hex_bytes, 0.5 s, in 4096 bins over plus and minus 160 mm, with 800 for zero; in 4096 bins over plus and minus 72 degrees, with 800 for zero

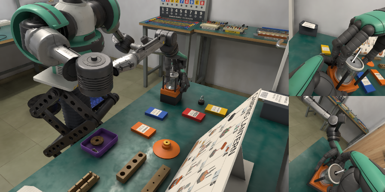R 119 430 892, 2 100 -1, 51 0 86, 64, tips 15 7 125, 24 86 125, 7 86 125, -10 41 63, -22 40 58. L 127 502 907, -42 55 -72, -86 0 51, 71, tips 15 -5 125, 24 -91 126, 6 -91 125, -10 -43 56, -22 -42 51. Base. Camera 561, 0 52 86, 100 1 0

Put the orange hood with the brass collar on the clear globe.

7EA7E85778008008005838008008008017E88008007EC8008007FF81E7FE7FD80D8008008008008008006B4800800800800800800800800800800800800800800800800800800
